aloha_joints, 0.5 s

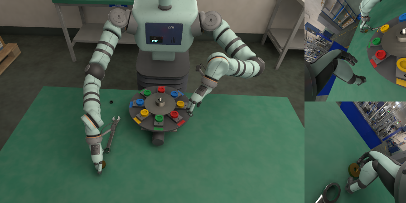R joints 61 30 -30 49 59 -62 25, 706 -232 -1, 0 0 -100, 98 17 0, 31, tips 13 10 91, 13 69 91, 5 36 62. L joints 57 51 -30 112 92 -97 49, 522 144 174, 0 0 -100, -79 61 0, 48, tips 13 -9 105, 17 -70 105, 4 -69 105. Torso joints 219. Base. Camera 1142 18 822, -71 -6 -70, -7 100 -1
[1.001, 0.897, -0.528, 1.954, 1.609, -1.686, 0.855, 0.59, 0.013, -0.009, 0.105, 0.017, -0.070, 0.105, 0.004, -0.069, 0.105, 1.071, 0.517, -0.529, 0.847, 1.032, -1.075, 0.430, 0.38, 0.013, 0.010, 0.091, 0.013, 0.069, 0.091, 0.005, 0.036, 0.062, 0.219, 0.000, 0.000, 0.000]

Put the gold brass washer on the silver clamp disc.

[1.002, 0.898, -0.528, 1.955, 1.609, -1.686, 0.856, 0.58, 0.013, -0.010, 0.105, 0.018, -0.070, 0.105, 0.004, -0.069, 0.105, 1.073, 0.515, -0.530, 0.843, 1.032, -1.075, 0.428, 0.25, 0.014, 0.016, 0.090, 0.014, 0.060, 0.091, 0.005, 0.036, 0.062, 0.219, 0.000, 0.000, 0.000]
